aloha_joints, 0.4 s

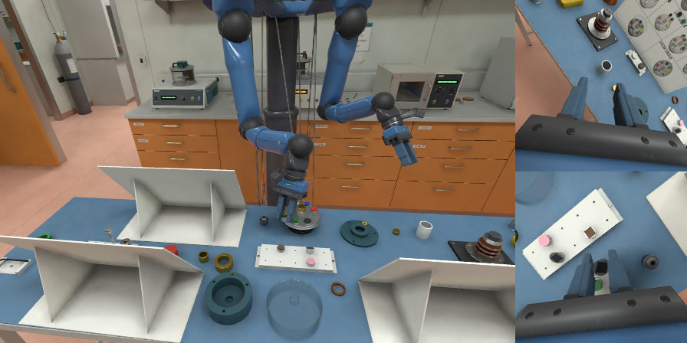R joints -20 9 97 -20 -95 -122, 528 -130 100, 28 -25 -93, -67 -75 0, 23. L joints 15 -18 135 0 -72 -160, 448 314 204, 68 19 -70, 48 -84 24, 40. Torso joints 793. Base. Camera 1147 -290 647, -85 11 -51, 15 99 -3
[0.257, -0.316, 2.357, -0.007, -1.251, -2.787, 0.43, -0.353, 0.163, 1.687, -0.343, -1.660, -2.124, 0.25, 0.793, 0.000, 0.000, 0.000]

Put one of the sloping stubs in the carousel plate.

[0.256, -0.314, 2.355, -0.008, -1.252, -2.786, 0.43, -0.443, -0.064, 1.936, -0.261, -1.581, -2.443, 0.00, 0.793, 0.000, 0.000, 0.000]
